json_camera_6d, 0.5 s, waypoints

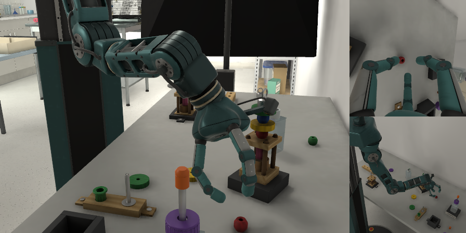R 103 120 576, 23 94 -26, -66 -4 -75, 44, tips 0 -30 152, 26 15 152, -26 15 152. Base. Camera 372, -1 -94 -33
{"arm": {"position": [0.103, 0.120, 0.576], "rotation": [0.713, -0.340, -0.613, -0.663, -0.044, -0.747], "gripper": 0.044, "thumb": [0.000, -0.030, 0.152], "index": [0.026, 0.015, 0.152], "middle": [-0.026, 0.015, 0.152]}, "base": [0.000, 0.000, 0.000]}

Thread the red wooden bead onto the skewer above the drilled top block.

{"arm": {"position": [0.112, 0.169, 0.573], "rotation": [0.713, -0.339, -0.614, -0.664, -0.044, -0.747], "gripper": 0.044, "thumb": [0.000, -0.030, 0.152], "index": [0.026, 0.015, 0.152], "middle": [-0.026, 0.015, 0.152]}, "base": [0.000, 0.000, 0.000]}
